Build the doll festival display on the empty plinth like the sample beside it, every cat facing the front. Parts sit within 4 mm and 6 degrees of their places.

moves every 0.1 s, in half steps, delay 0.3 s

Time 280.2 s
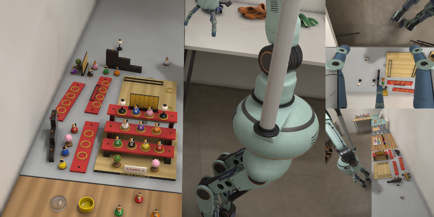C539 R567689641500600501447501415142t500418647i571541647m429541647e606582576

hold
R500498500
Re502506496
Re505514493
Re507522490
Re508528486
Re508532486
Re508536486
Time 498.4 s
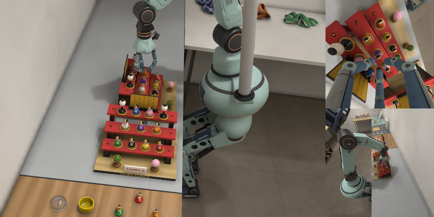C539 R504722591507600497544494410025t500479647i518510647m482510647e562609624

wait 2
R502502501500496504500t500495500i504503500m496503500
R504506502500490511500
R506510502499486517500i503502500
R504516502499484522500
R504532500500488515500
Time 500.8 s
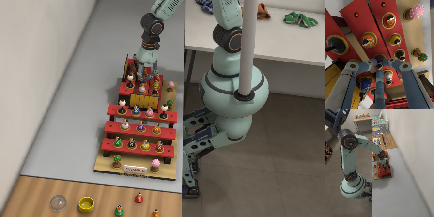C539 R504734592493600497555501416015t500484646i513508646m487508646e561609623

R500496500500512500500
R500498500500522500500
R500500500500516500500
R500504500
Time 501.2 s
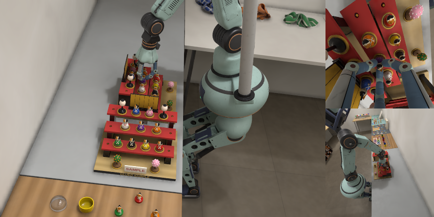C539 R504733592494600497555501416013t500485645i512507645m487507646e562609623

R500506500
R500504500
R500502500
Ri487491492
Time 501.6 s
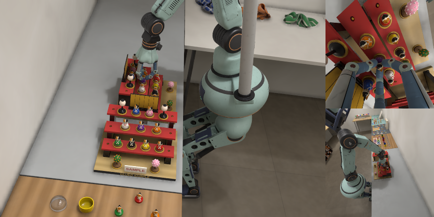C539 R504734592493600497546501411013t500485645i512507645m487507646e561609623

hold
hold
Rt500506498i493495497m507496497
Rt500501500i499500500m500500501
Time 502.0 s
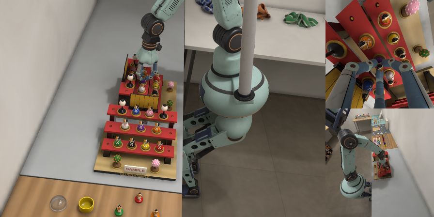C539 R504734592493600497546501411013t500485645i512507645m487507645e561609623

Rt500498500i502501500m498501500
Rt500496499i503502499m497502499
hold
Rt500498500i502501500
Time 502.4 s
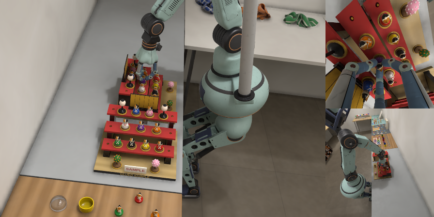C539 R504734592493600497546501411015t500484646i513508646m486508647e561609623

Rt500499501i503501501m498501501
Rt500499501i503501501m498501501
R500494500t500498501m498501501
R500484500i502501501
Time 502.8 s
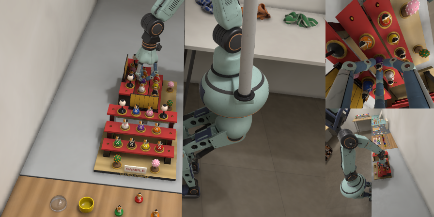C539 R504734592493600497546501411022t500481646i516509645m484509646e561609623

R501470498
R502454496500502500500
R510448482501510498500
R525452458502520494500
R533464444503526493500
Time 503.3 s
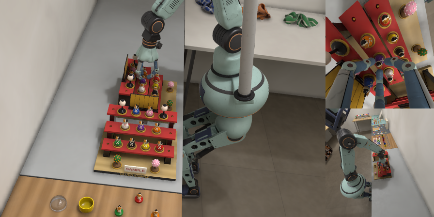C539 R504729591493600497545501411026t500479647i518510647m482510646e565607625

R532482446501526492500
R525492457501522492500
R520496469501516494500
R512498481499510497500
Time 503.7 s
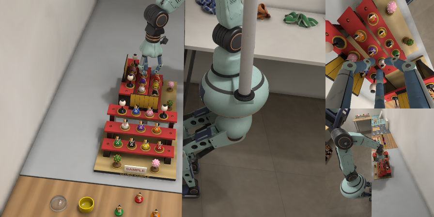C539 R510720583496600500531501405026t500479647i518510647m482510646e568606624

R506498492
R502500496
hold
hold
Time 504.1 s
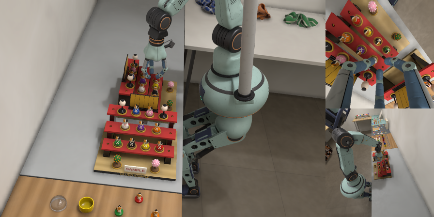C539 R514719577500600500521500402026t500479647i518510647m482510646e568607623

hold
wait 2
R500492500
R500480500
R500468500
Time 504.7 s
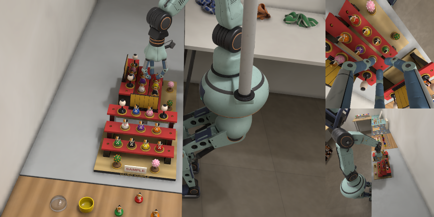C539 R514719576500600500521500402026t500479647i518510647m482510646e568607623

R500456500
R500442500
R500434500
R500442500
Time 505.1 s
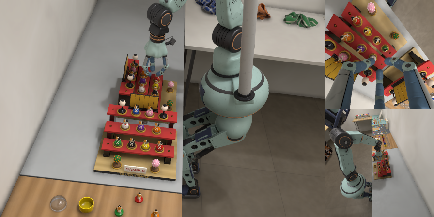C539 R514713576500600500521500402026t500479647i518510647m482510646e571606625

R498454499
R498466499
R500478500
R500486500
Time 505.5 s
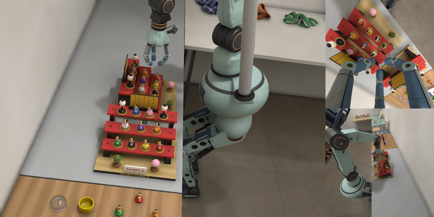C539 R514700576499600499521500402026t500479647i518510647m482510646e575604629

R500492500
hold
hold
hold
